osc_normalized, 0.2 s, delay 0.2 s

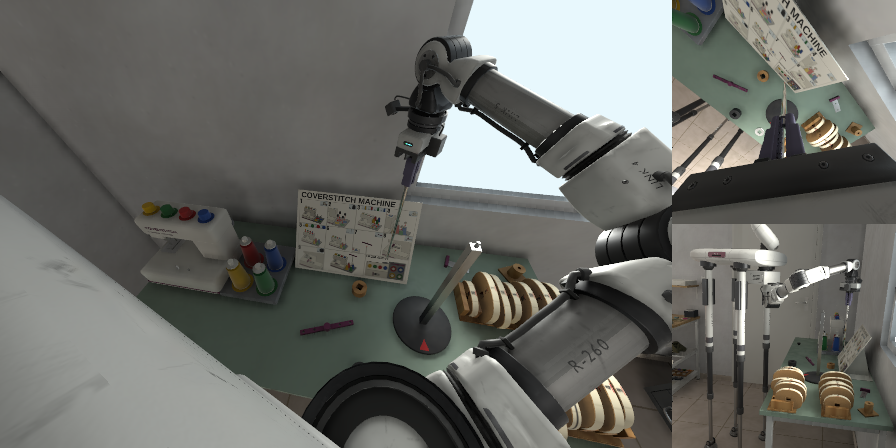R 705 100 1180, 0 1 -100, 98 -20 0, 7. Base. Head 29 46. Camera 241 39 1480, 61 33 -72, 48 -88 0

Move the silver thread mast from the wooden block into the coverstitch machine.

[0.000, 0.000, 0.000, 0.000, 0.000, 0.000, 1.00, -0.082, 0.113, 0.002, 0.000, 0.000]
